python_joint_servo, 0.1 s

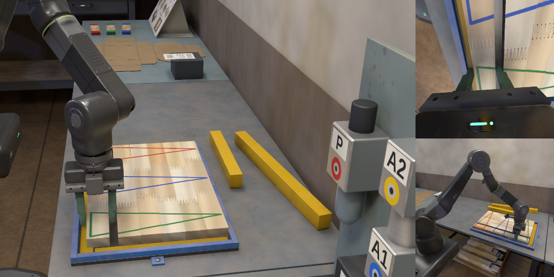R joints 46 53 78 0 49 -137, 400 -443 27, 0 0 -100, 100 1 0, 48. Torso joints 500. Base. Camera 446 -1389 619, 17 90 -41, 98 -17 2
arm.servo_j([0.800, 0.933, 1.360, 0.001, 0.848, -2.383])
arm.gripper.move(0.048)
torso.move(0.500)
base.move(0.000, 0.000, 0.000)

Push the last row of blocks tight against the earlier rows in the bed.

arm.servo_j([0.791, 0.874, 1.401, 0.001, 0.864, -2.374])
